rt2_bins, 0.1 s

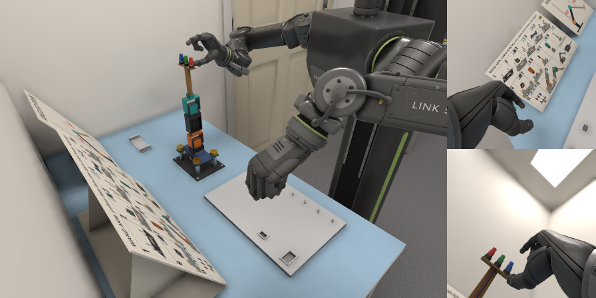R 503 -108 343, 91 40 -12, 11 5 99, 29, tips 13 11 105, 12 68 106, 6 37 62, -8 34 55, -18 33 50. L 473 337 213, 0 0 -100, -100 0 0, 14, tips 13 -21 105, 13 -58 105, 6 -36 62, -8 -34 56, -18 -33 50. Base. Camera 634 656 557, -21 -79 -57, -96 29 -4

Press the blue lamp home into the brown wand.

0 128 128 126 129 127 127 164 128 128 128 128 128 128 128 128 128 128 128 128 128 128 128 128 128 128 128 128 128 212 128 128 128 128 128 128 128 128 128 128 128 128 128 128 128 128 128 128
